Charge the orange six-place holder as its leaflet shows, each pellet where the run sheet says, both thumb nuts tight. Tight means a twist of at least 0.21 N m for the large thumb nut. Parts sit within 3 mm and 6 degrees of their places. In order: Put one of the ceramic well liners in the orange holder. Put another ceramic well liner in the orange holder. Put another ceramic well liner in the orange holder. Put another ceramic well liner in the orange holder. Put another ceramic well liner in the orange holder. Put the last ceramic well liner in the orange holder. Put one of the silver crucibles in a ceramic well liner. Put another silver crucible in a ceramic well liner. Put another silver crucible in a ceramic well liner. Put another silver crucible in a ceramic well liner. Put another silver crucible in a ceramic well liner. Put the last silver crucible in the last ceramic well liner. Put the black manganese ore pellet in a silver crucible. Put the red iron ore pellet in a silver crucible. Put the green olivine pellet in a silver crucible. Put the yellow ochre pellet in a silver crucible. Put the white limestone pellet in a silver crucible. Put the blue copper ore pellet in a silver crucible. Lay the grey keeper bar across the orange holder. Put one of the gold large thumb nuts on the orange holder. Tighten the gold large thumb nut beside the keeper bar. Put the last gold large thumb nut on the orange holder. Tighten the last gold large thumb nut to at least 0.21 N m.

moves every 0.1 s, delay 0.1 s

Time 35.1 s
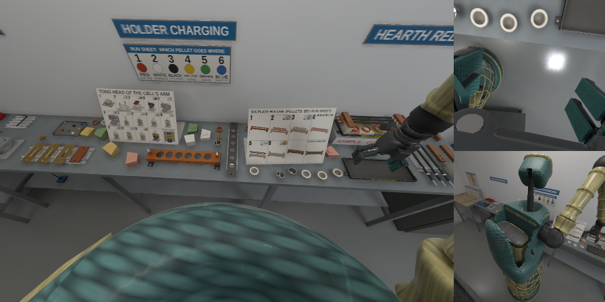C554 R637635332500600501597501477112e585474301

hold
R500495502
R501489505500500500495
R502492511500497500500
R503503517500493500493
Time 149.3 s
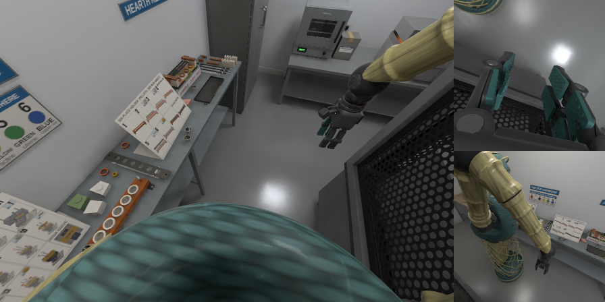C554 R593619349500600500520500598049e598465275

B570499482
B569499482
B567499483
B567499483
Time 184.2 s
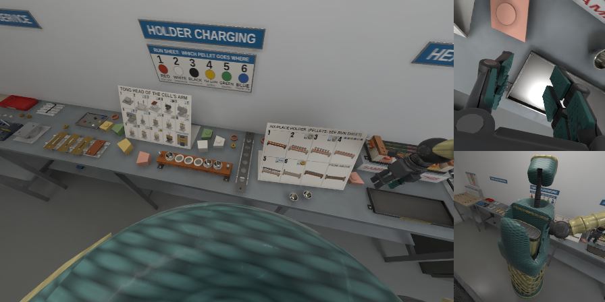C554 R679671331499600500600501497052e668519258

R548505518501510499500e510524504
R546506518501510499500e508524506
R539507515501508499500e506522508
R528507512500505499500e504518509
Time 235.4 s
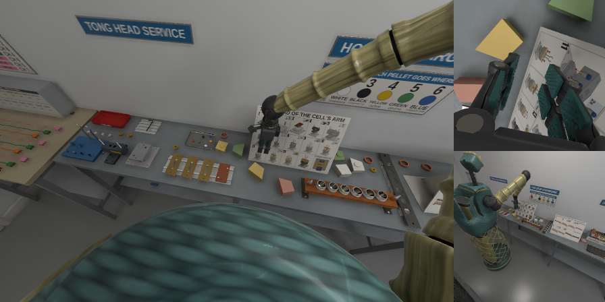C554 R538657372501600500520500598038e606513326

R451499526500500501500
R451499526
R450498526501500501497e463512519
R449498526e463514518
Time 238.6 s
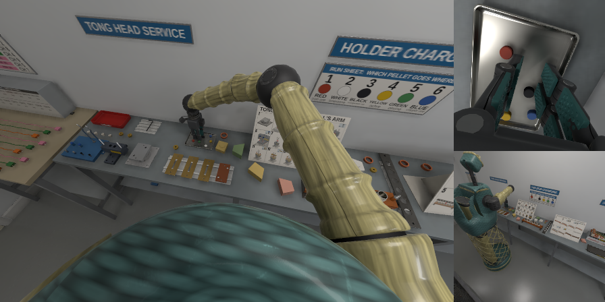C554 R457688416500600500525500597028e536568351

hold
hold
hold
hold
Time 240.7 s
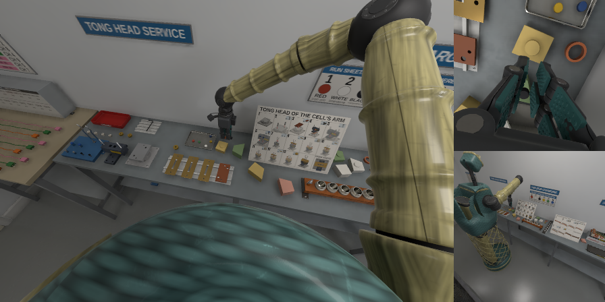C554 R504664391499600501524499597014e583528341

R549498476e538485484
R549498475e538486482
R549497475e537485480
R549498475e537487479
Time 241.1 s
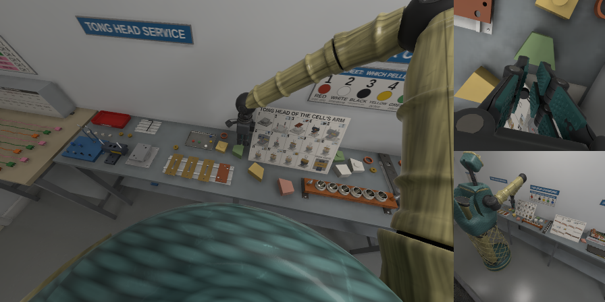C554 R525663380500600501525500597014e599521333

R549498476e537488478
R549499475e537490477
R549498475e538490474
R548498476e536491473
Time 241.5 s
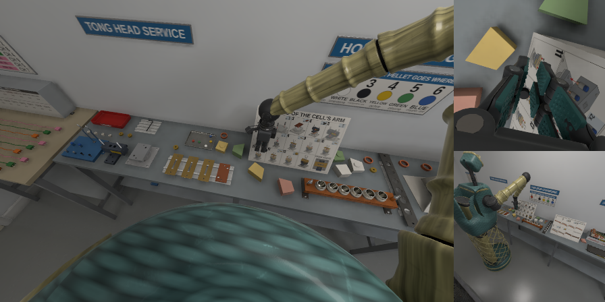C554 R547662370500600501525499597014e616517323

R548497476e535492471
R548497475e535493470
R549498475e535494468
R549498475e535495466
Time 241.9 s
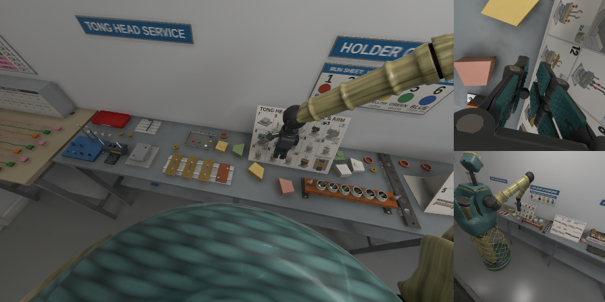C554 R565661360500600501525499597014e628514313

R548498475e534497464
R548498475e534498462
R548498475e532499460
R549498475499500499500e531499458
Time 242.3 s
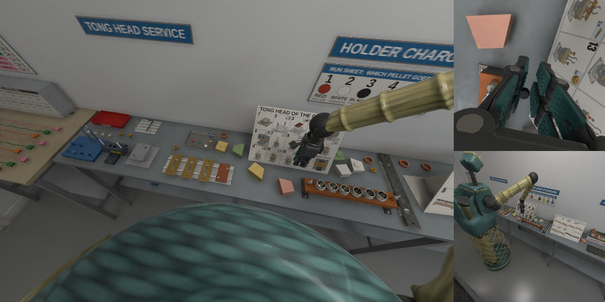C554 R586661350499600501525499597014e643513297

R549499475e530501457
R548499475e529503456
R548502475e527505456
R547505476e523507459
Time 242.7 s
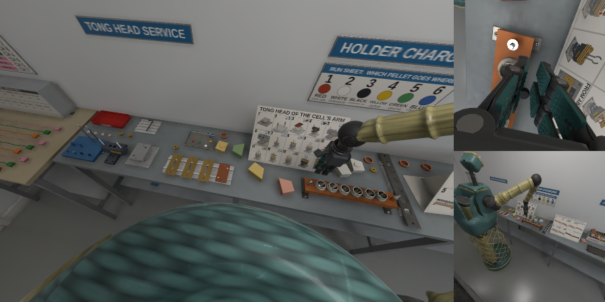C554 R607660339500600501525500597013e657513277

R542509479e519509466
R529509485
R513505494
hold
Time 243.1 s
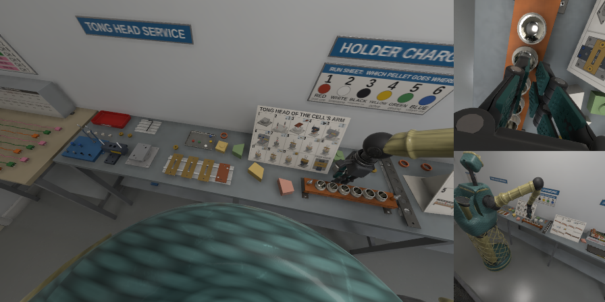C554 R624664330499600501525500597012e666517261

R499499501
R499499500
hold
R501495502
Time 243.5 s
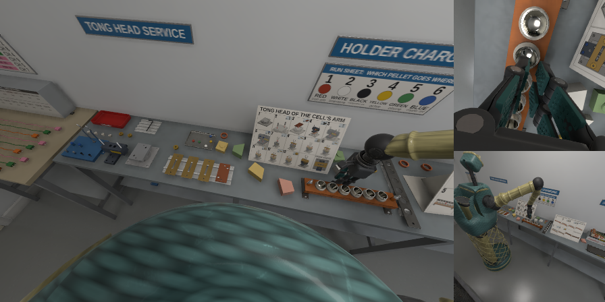C554 R625664330500600500525500597012e666517262

R502488505500500500503
R503489508500503500500
R504496510500507500504
R505504510500511500500
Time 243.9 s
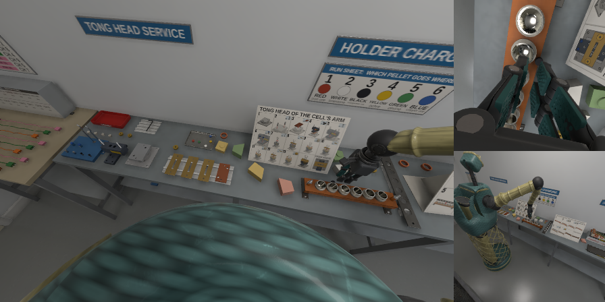C554 R626661332500600500528499596016e665515261

R505507509500515500500e499504509
R504507508500518500500e499504509
R503507507501519499505e497503510
R502507507501518499500
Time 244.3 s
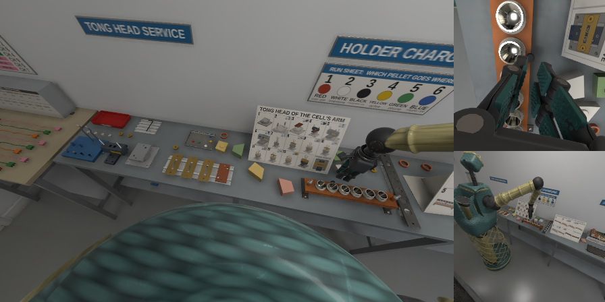C554 R628664336500600500550500587020e664517265

R502507507500518500500
R503507507500518500500
R504508507500518499505e497503511
R503508506501518499500
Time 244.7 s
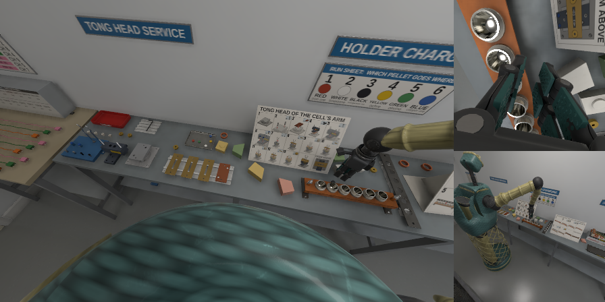C554 R629666338500600500569500573022e663517269

R503508506501518500500
R502508506500518500500
R502508506500518500500
R503509506501518499500e496503511
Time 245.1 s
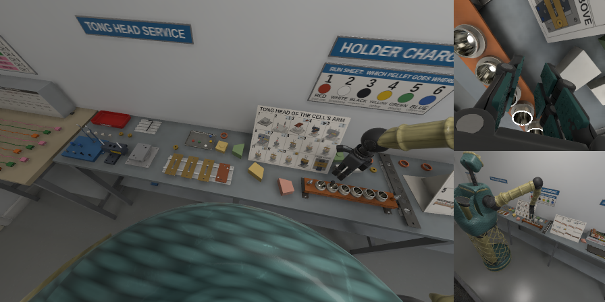C554 R631671342500600500588500548027e661519276

R502509505501518499503
R502509504500518500500
R502510504500518500500
R501510504501516500500
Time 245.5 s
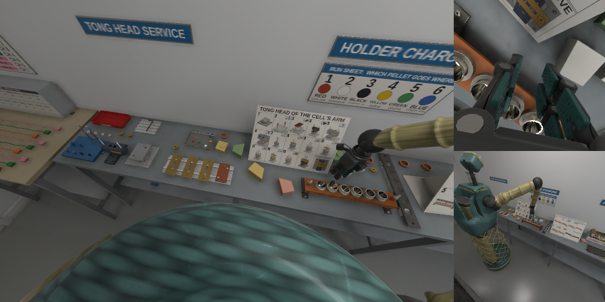C554 R632675344500600500597500522030e659520281

R500511502501513500500e497505510
R500508500500508500500e499505506
Re499502503
hold
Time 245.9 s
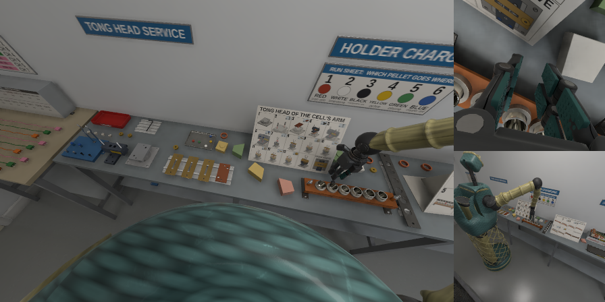C554 R633679345500600500600500506030e658522283

hold
hold
hold
R500492500500501499500
R499484500500504499497e500490491
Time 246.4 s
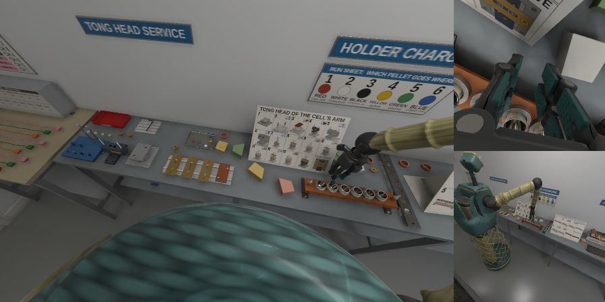C554 R633679345500600500600500506030e657521283

R496484498500510500500e499489492
R494491495500516500500e495490499
R493497494500519500500
R492501493500519500500
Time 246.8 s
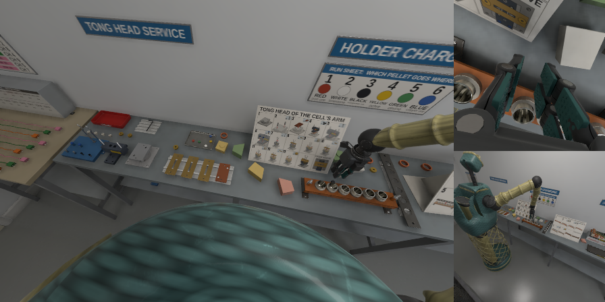C554 R631673344500600500599500488027e656516282

R492502492500519499500
R492502493500517499497e489492511
R495501496500511500497
hold
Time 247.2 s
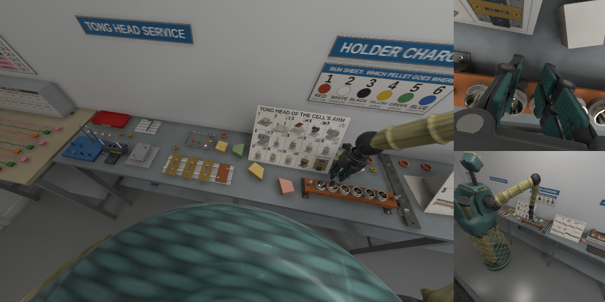C554 R629674341500600500594500465027e652513286

hold
hold
hold
hold
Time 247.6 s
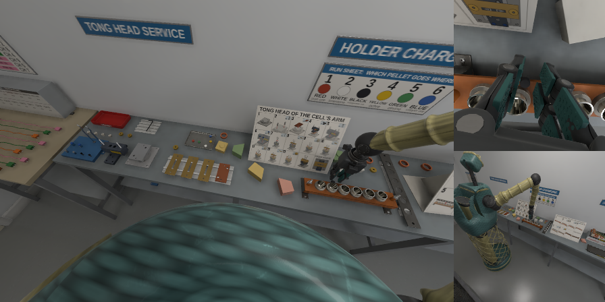C554 R628675340500600500592500461024e651513286

hold
hold
R499502500
R499503500
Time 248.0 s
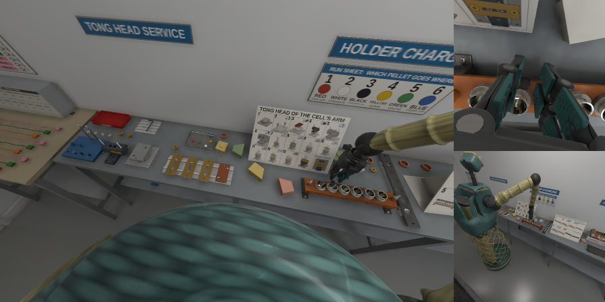C554 R628675340500600500592500461024e652513286

R499504500
R500504500
R500505499
R500505500
